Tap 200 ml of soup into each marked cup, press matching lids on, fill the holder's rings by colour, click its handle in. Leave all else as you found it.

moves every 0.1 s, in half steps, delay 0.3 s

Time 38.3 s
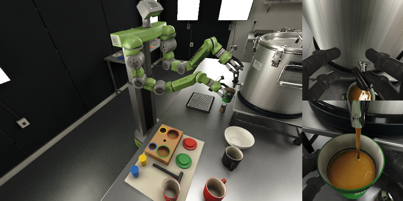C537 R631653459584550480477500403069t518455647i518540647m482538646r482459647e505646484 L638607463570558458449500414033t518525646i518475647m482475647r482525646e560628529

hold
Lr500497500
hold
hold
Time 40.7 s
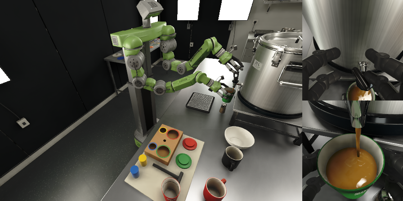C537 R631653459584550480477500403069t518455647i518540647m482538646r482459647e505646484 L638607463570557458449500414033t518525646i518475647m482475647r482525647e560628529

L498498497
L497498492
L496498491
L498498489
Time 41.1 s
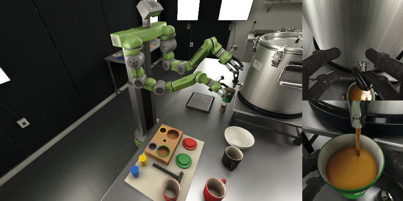C537 R631653459584550480477500403069t518455647i518540647m482538646r482459647e505646484 L638607463570558458449500414033t518525646i518475647m482475647r482525647e560628529

L497498488
L497500488
L497502488
L498500489
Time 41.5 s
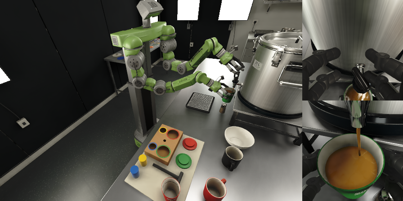C537 R631653459584550480477500403069t518455647i518540647m482538646r482459647e505646484 L638607460570557458449500414033t518525646i518475647m482475647r482525647e560627527

Lr500501500
L496498498
Lr500502501
hold
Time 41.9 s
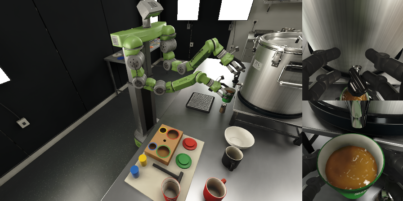C537 R631653460584550480477500403069t518455647i518540647m482538646r482459647e505646484 L639607458570558458449500414033t518525646i518475647m482475647r482523646e560626526

hold
hold
L497498502
hold
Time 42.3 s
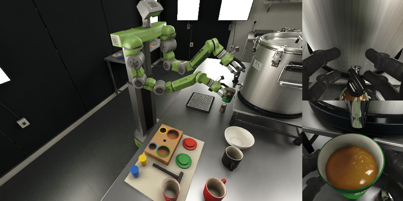C537 R631653460584550480477500403069t518455647i518540647m482538646r482459647e505646484 L638607458570558458449500414033t518525646i518475647m482475647r482525647e560626526

hold
R484494512
R471490526
R452482536
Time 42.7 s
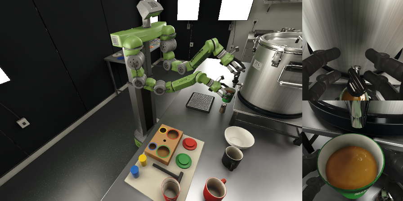C537 R631653460584550480477500403069t518455647i518540647m482538646r482459647e505646484 L638607458570558458449500414033t518525646i518475647m482475647r482525647e560627526

R436474537500504500500
R424460518500508500500
R421450491500510500500
R426448467500510500500t500512499i500479497m500481497r500522497
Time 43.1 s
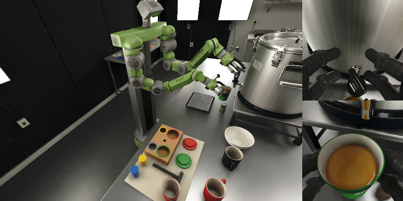C537 R622650466584550479476500403069t518455647i518540647m482538646r482459647e498648487 L639607458570558458449500414033t518525646i518475647m482475647r482525647e560627526

R434448445500512500500
R439450435500514500500
R441452434498514501500
R440456432498514501500 L497498502
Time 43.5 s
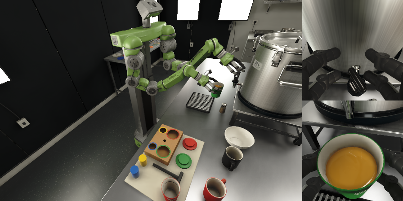C537 R606639460582550473469500405068t518456647i518540647m482538647r482459647e489648487 L638607458570557458449500414033t518525646i518475647m482475647r482525647e560626526

R436462430500516500500
R435470428500516500500
R435474428500516500500
R435482428500516500500
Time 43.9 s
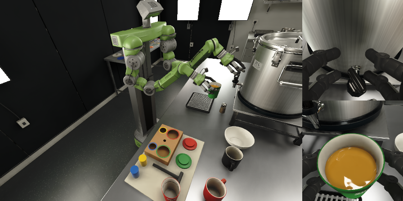C537 R593630445579550464459500409068t518456647i518540647m482538647r482459647e485646485 L638607458570558458449500414033t518525646i518475647m482475647r482525647e560627526

R434488426500516500500
R434494426498514501500
R433496429500514500500
R433496429500516500500
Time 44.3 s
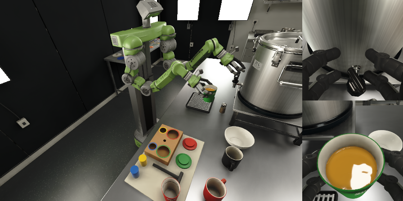C537 R579627429575550456449500414068t518456647i518540647m482538647r482459647e480645483 L638607458570558458449500414033t518525646i518475647m482475647r482525647e560627526

R434498426500516500500
R434498426498516501500
R435498428498516501500
R435496428500516500500
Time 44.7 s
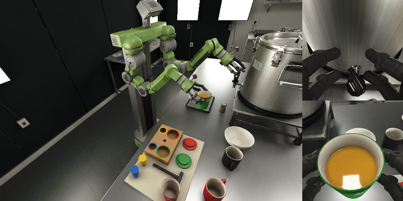C537 R565626412570550449441500420068t518456647i518540647m482538647r482459647e476645481 L638607458570557458449500414033t518525646i518475647m482475647r482525647e560627526

R433496429500516500500
R433498429498516501500
R435498428498516501500
R435498428500516500500
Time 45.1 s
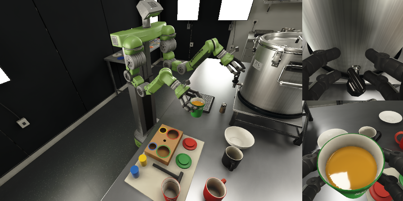C537 R551626396563550441432500427068t518456647i518540647m482538647r482459647e474645479 L638607458570557458449500414033t518525646i518475647m482475647r482525647e560627526

R435498428499516498500
R435502428499516498500
R434506431498516501500
R434510431498516501500
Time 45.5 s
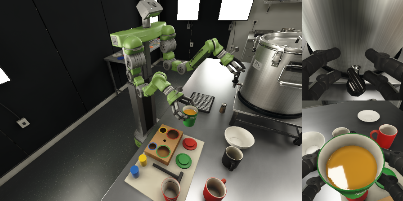C537 R537627379557550434424500435068t518456647i518540647m482538647r482459647e473643474 L638607458570557458449500414033t518525646i518475647m482475647r482525647e560627526

R436512430500516500500
R437518431500516500500
R437522431498516501500
R438526433498514501500
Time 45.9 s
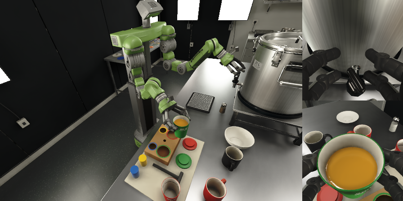C537 R522629363549550429417500444068t518456647i518540647m482538647r482459647e472643467 L638607458570557458449500414033t518525646i518475647m482475647r482525647e560627526

R441528434498514501500
R442534435500516500500
R442538435500516500500
R443542437498514501500
